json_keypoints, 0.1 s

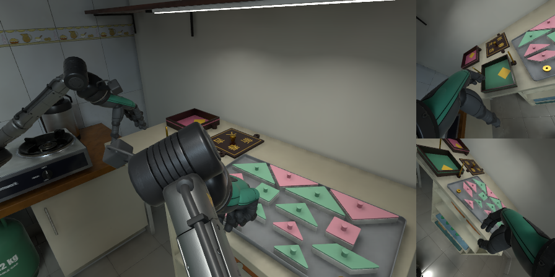R 404 -288 221, 0 0 -100, 100 0 0, 24, tips 15 27 125, 24 66 125, 6 66 125, -10 40 66, -21 39 60. L 606 109 225, 0 0 -100, -100 0 0, 96, tips 15 12 123, 21 -106 124, 4 -106 125, -13 -107 122, -28 -104 102. Base. Camera 160 -415 529, 77 44 -46, 48 -88 -3
{"right": {"points": [403.8, -288.7, 341.1, 382.2, -288.5, 221.0, 426.0, -288.5, 221.1], "thumb": [15.2, 27.1, 124.9], "index": [23.7, 65.8, 125.1], "middle": [6.0, 65.9, 125.0], "ring": [-9.9, 40.0, 65.8], "little": [-21.4, 39.1, 59.9]}, "left": {"points": [606.0, 108.8, 345.4, 547.8, 108.8, 225.4, 663.8, 108.8, 225.3], "thumb": [15.1, 12.0, 123.1], "index": [21.1, -105.7, 124.2], "middle": [4.0, -106.2, 125.3], "ring": [-12.5, -106.9, 121.5], "little": [-28.1, -104.4, 102.2]}, "base": [0.0, 0.0, 0.000]}

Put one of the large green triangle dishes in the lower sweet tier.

{"right": {"points": [404.7, -287.8, 341.2, 383.0, -287.8, 221.1, 426.8, -287.7, 221.2], "thumb": [15.1, 26.8, 124.5], "index": [23.6, 65.5, 125.5], "middle": [6.0, 66.1, 125.5], "ring": [-9.9, 40.1, 65.7], "little": [-20.7, 39.2, 59.3]}, "left": {"points": [606.9, 109.6, 345.0, 548.7, 109.5, 225.1, 664.7, 109.5, 224.8]}, "base": [10.0, 4.7, -0.002]}
